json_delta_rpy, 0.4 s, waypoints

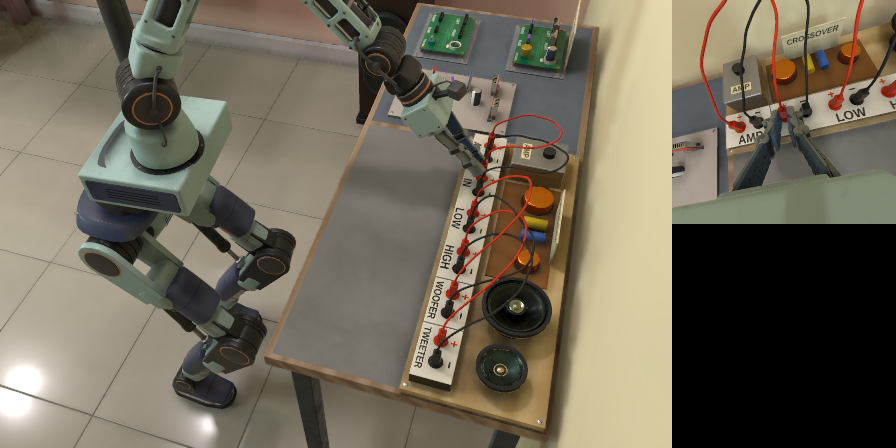R 640 58 926, 65 -5 -76, -7 -100 1, 11. Base. Camera 630 -831 1801, -19 61 -77, 97 24 -5

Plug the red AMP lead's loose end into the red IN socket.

{"arm": {"position": {"x": -4.4, "y": 1.0, "z": -24.0}, "rotation": {"roll": -0.3, "pitch": 0.6, "yaw": 0.0}, "grip": 0.00}, "base": {"forward": 0.1, "left": -0.2, "turn_left": 0.0}}
